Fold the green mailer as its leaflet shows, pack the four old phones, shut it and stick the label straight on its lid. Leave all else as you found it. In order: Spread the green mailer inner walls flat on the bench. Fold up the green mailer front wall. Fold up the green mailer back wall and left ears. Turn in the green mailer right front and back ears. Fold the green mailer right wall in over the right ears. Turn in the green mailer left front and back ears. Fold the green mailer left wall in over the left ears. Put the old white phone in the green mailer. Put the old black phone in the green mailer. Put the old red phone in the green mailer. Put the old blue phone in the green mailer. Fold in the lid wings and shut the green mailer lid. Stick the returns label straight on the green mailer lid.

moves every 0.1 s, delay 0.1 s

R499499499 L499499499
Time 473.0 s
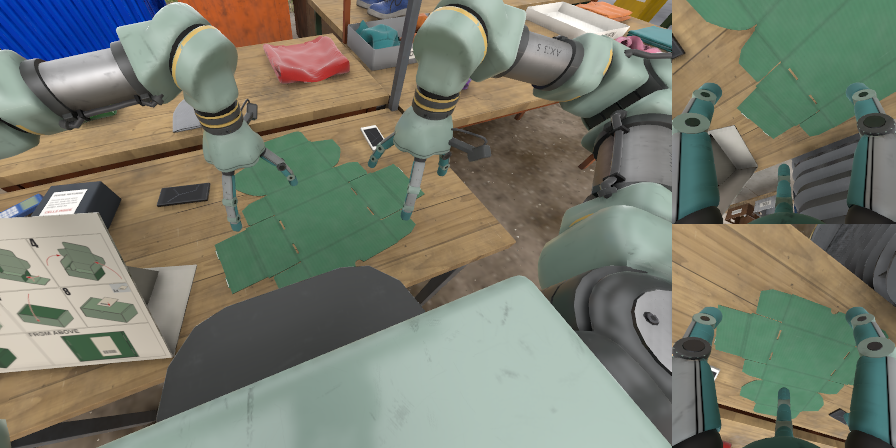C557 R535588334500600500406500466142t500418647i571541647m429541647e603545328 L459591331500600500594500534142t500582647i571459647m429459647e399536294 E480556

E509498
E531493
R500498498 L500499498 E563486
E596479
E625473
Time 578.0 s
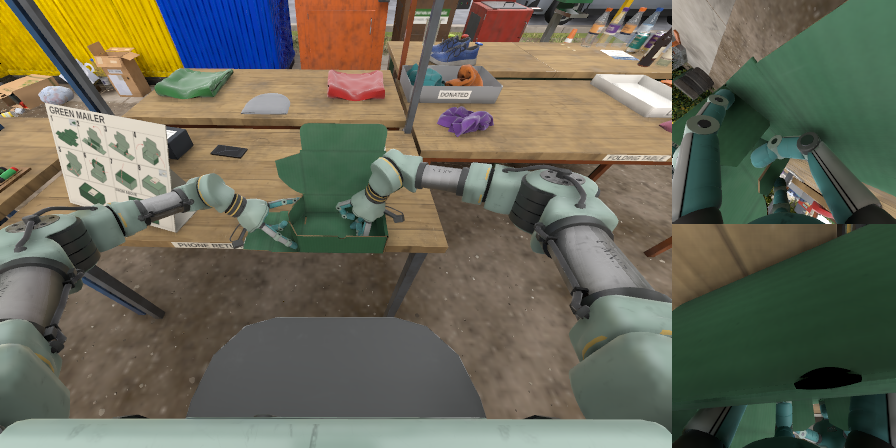C550 R514641366471595512424485437013t500506643i516510608m483509608e586569317 L463643363570571504429570509116t500473611i558463651m416444636e389577302 E500550

R498507495t500491505 L442481499502503502500
L447476502506508506500
Rt500491506 L461478509511516512500i499500501
R499507496t500490506 L477484515516523517500
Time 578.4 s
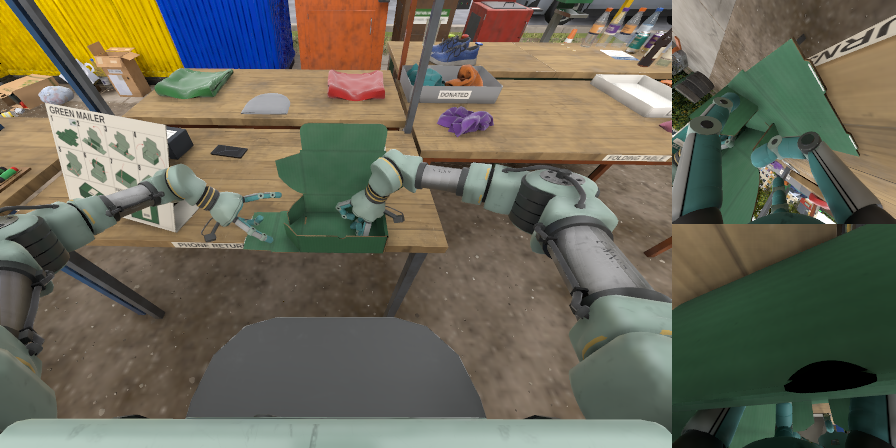C550 R514641366471595512424485437012t500505643i516510608m483509608e586569318 L445637364568573504427567514111t500473611i553466652m417442636e382572298 E500550

Rt500490507 L487488519518527520500
Rt500489507 L491490520518527521500
Rt500488508 L492489520518527521500
Rt500486508 L492490519518527521500
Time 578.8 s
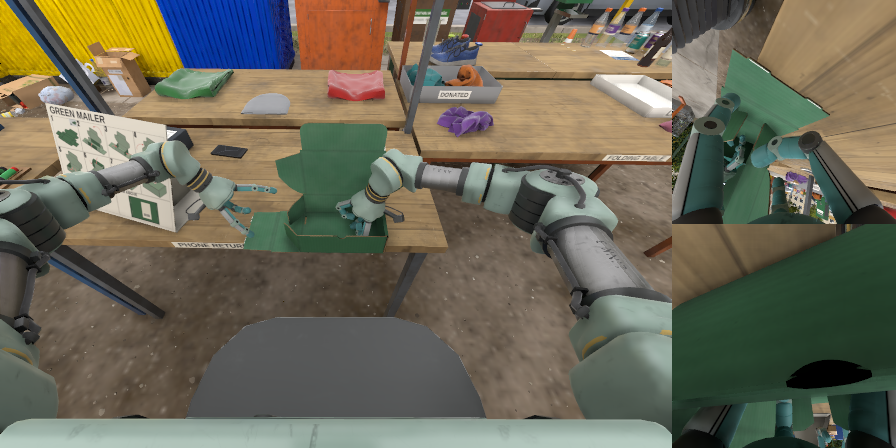C550 R514641366470595512424484437012t500505644i516510608m483509608e586569318 L437632370552586502425544549111t500473611i553465653m417442636e386564303 E500550

Rt500485508 L492490518519527521500e513479513
Rt500484508 L493492515516522517500e510484510
Rt500484508 Le507489507
Rt500483508
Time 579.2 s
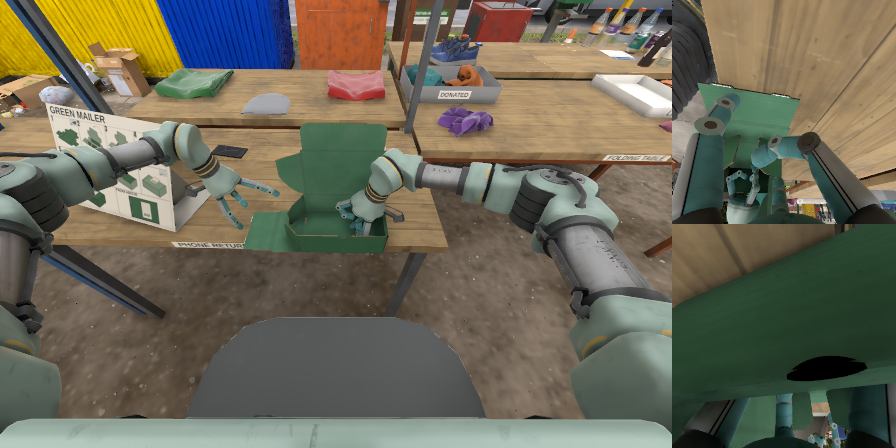C550 R514640366470595512424484437012t500504644i516510608m483509608e586569318 L434629377531595509438513578111t500473611i553465653m417442636e390556308 E500550

Rt500483508
Rt500482509 L501500500500500500500
hold
Rt500481509 L501499500
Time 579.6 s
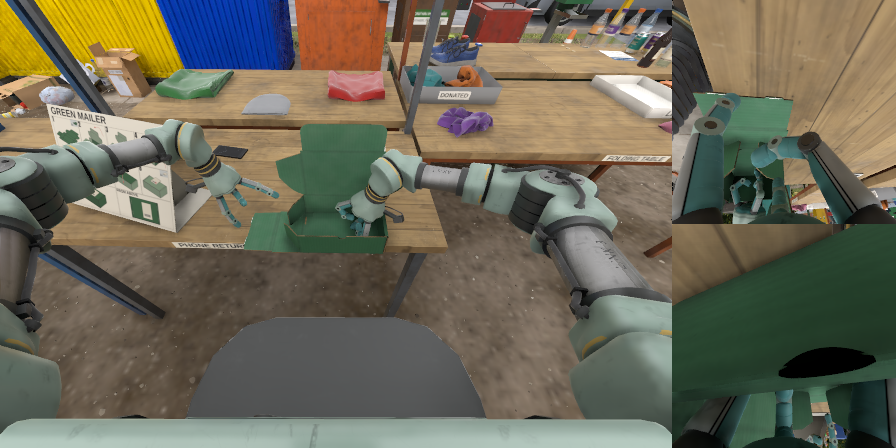C550 R514641366470595512424484437011t500503645i516510608m483509608e586569318 L433629378528595511441509580111t500473611i553465653m417442636e391556309 E500550

Lt500499501i498501500m503502502
Rt500480509 Lt500496506i493504502m517512512
Lt500493513i474515504m542531520
Rt500479509 Lt500494516i470517503m558542516
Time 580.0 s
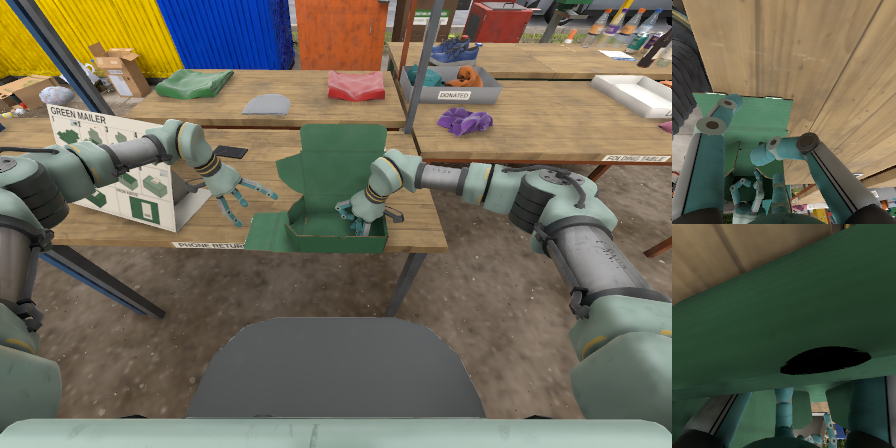C550 R513641366470595512424484437011t500503645i516510608m483509608e586569318 L434629378528595511441509580102t500470616i548468654m427449644e391556309 E500550

Lt500498511i470517500m545534508
Rt500478509 Lt500501504i482510499m525519501
Lt500500501i490505499
Lt500501501i495503499m504503499
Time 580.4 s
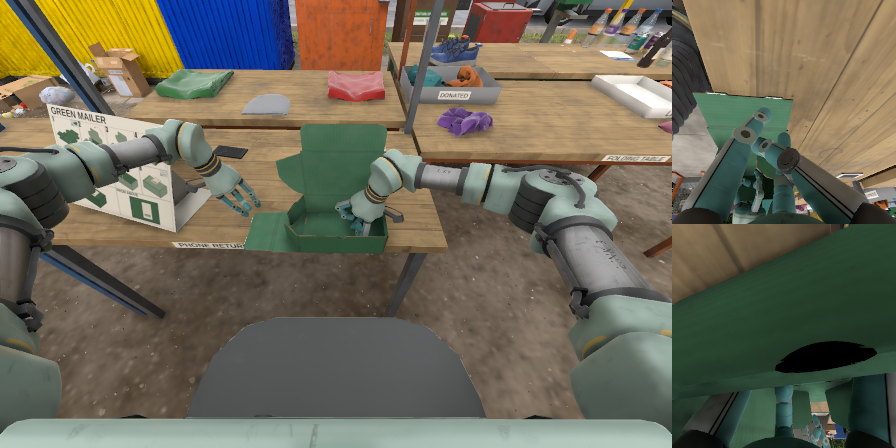C550 R513641366470595512424484436010t500502645i516510608m483509608e586569318 L434629378528595511441509580039t500467630i517485656m476487657e391556309 E500550

Rt500478509 Lt500506505i492506492m512507491
Lt500519512i496506475m510505477
Rt500478510 Lt500529515i501504460m504502460
Lt500524510i509498463m494496462
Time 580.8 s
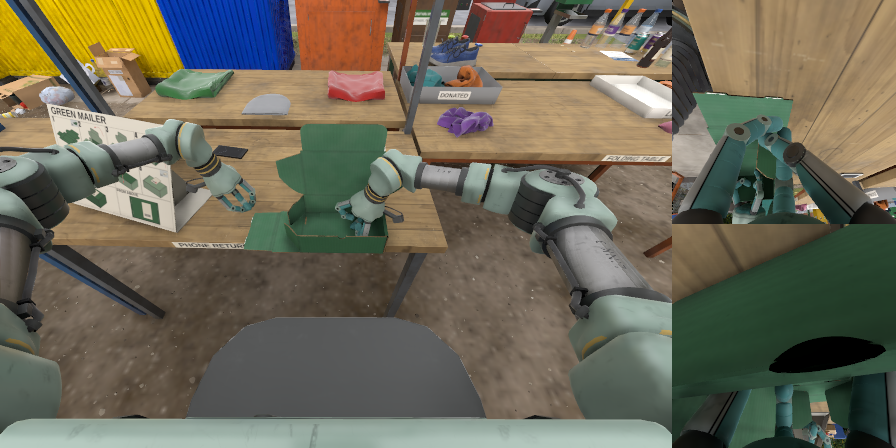C550 R513641366470595512424484436010t500501645i516510608m483509608e586569318 L433629378528595511441509580011t500478638i507495639m491495640e391556309 E500550

Li506495476m495496478
Lt500511505i501497488m498497491
Lt500504502i503498497m498498496
Li502499498
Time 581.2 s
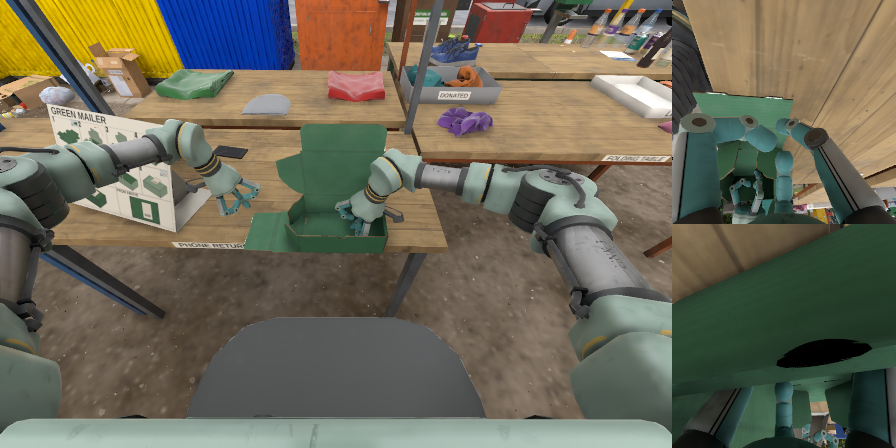C550 R513640366470595512424484436010t500501646i516510608m483509608e586569318 L434629378528595511441509580009t500498646i515492610m484491611e391556309 E500550

Rt500477509 Lt500505501i494503502m506503502
Lt500509502i494503502m505503503
Li494503502m495497506
Lt500503500i494503502m492496507
Lt500499499i494503501m493496507
